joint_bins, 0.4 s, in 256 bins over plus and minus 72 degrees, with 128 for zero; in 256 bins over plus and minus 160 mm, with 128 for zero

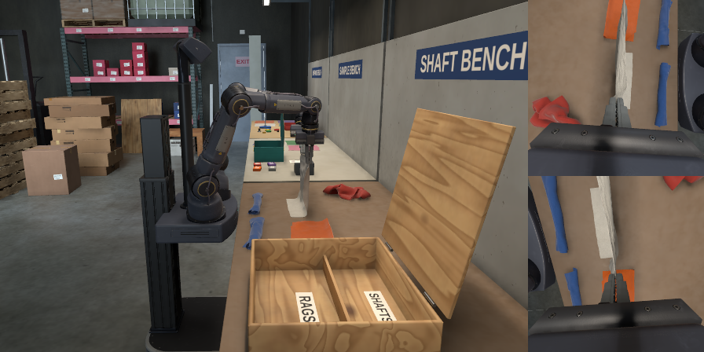R joints -20 26 3 77 -15 84 -65, 481 -106 1044, -1 8 -100, 100 0 -1, 2. L joints -23 22 -19 81 12 78 -87, 481 124 1043, 0 -43 -90, -100 0 1, 2. Torso joints 437. Base. Camera 287 -1751 1374, 1 97 -23, 100 -1 -1

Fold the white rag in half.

131 137 127 121 127 125 125 3 131 138 126 121 132 126 123 4 128 128 128 128
